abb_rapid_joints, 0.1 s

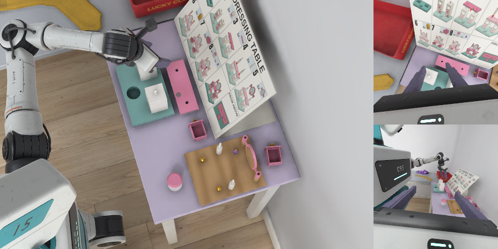R joints 23 30 11 131 -63 87 -25, 308 -92 1054, -4 99 -17, 100 4 -1, 128. L joints -30 83 52 122 -109 99 58, 397 507 932, 37 27 -89, 59 -81 -1, 66. Torso joints 252. Base. Camera 379 -181 2350, 5 31 -95, 99 -16 0
T_ROB_R: MoveAbsJ [23.4,29.9,10.6,131.2,-62.8,87.5,-25.3], vmax, fine, tool0;
T_ROB_R: g_MoveTo 128.0;
T_ROB_L: MoveAbsJ [-30.4,82.8,52.1,122.0,-108.6,98.5,57.9], vmax, fine, tool0;
T_ROB_L: g_MoveTo 65.6;
Set_torso [252.1];
Set_base [0.0,0.0,0.0];

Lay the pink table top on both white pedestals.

T_ROB_L: MoveAbsJ [-32.1,92.8,47.9,119.4,-106.8,95.6,73.2], vmax, fine, tool0;
Set_base [-0.1,0.0,0.0];
